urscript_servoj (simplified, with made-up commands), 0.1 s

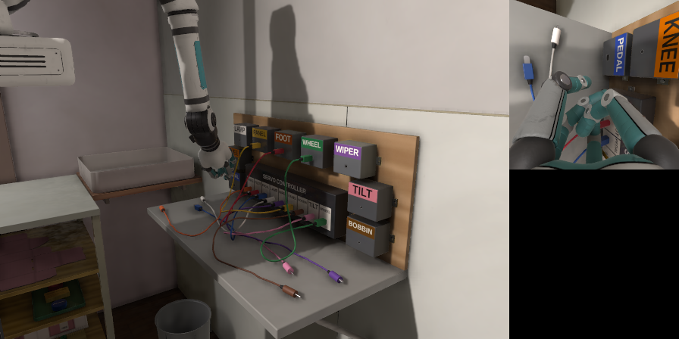R joints -12 66 106 -37 -33 95, 603 203 117, 47 44 -77, 71 -70 3, 18, tips 0 -20 147, -20 6 98, 10 13 147, -8 11 147, 9 2 130. Torso joints 970. Base. Camera 85 -833 415, 51 83 -24, 85 -53 -2
servoj([-0.2128, 1.1499, 1.8493, -0.6473, -0.5787, 1.6518])
rq_move(227)
set_thumb([0.000, -0.020, 0.147])
set_index([-0.020, 0.006, 0.098])
set_middle([0.010, 0.013, 0.147])
set_ring([-0.008, 0.011, 0.147])
set_little([0.009, 0.002, 0.130])
set_torso([0.970])
set_base([0.000, 0.000, 0.0000])

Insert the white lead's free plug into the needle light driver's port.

servoj([-0.1965, 1.1677, 1.8158, -0.8604, -0.5941, 1.6924])
set_index([-0.020, 0.006, 0.099])
set_middle([0.009, 0.014, 0.147])
set_base([0.000, 0.000, -0.0002])
